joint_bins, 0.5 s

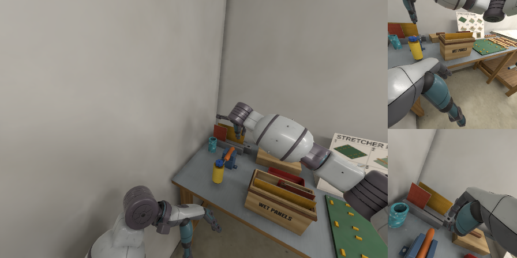R joints 82 35 -63 92 22 -90 72, 874 -208 206, 19 -11 -98, 86 -46 22, 15, tips 21 40 153, 30 76 155, 6 76 155. L joints 17 14 -15 139 52 -99 19, 375 -11 98, -40 -41 -82, -78 62 7, 119, tips 21 14 152, 30 -130 154, 6 -130 154. Torso joints 526. Base. Camera 170 6 646, 86 6 -51, 7 -100 0

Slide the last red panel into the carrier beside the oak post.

145 82 118 51 107 158 127 32 128 128 128 128 128 128 128 128 128 129 128 128 128 128 128 128 255 128 128 128 128 128 128 128 128 128 127 128 128 128
